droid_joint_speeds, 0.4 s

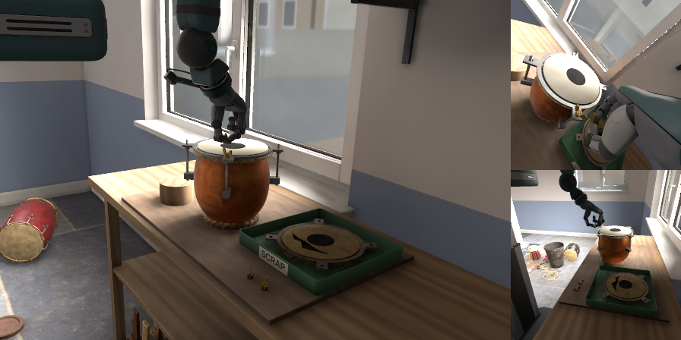R joints -16 51 132 -40 -1, 459 133 1042, 0 -1 -100, 96 29 0, 2, tips 18 34 106, 18 57 108, 7 45 62. Torso joints 938. Camera -34 -671 1274, 55 78 -30, 82 -57 4

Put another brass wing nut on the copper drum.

[-0.49, 0.09, -0.37, 0.27, 0.00, 1.00, 0.000, 0.000, 0.000, 0.000, 0.000, 0.000, 0.000, 0.000, 0.000, 0.000]
